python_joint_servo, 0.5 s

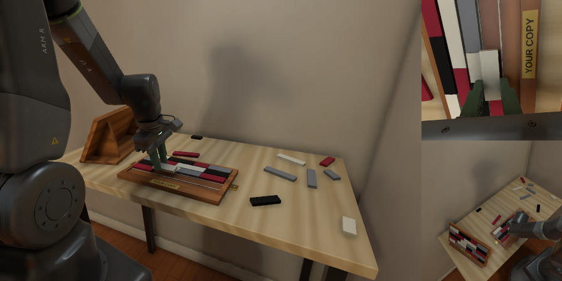R joints -22 18 122 -6 29 110, 388 51 46, 19 2 -98, -98 -12 -19, 23. Torso joints 408. Base. Camera -20 -363 342, 80 47 -37, 51 -86 0
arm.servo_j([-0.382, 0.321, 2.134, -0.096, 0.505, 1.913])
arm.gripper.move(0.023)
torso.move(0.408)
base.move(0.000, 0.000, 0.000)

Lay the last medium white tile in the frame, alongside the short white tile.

arm.servo_j([-0.394, 0.362, 2.155, -0.114, 0.444, 1.942])
arm.gripper.move(0.014)
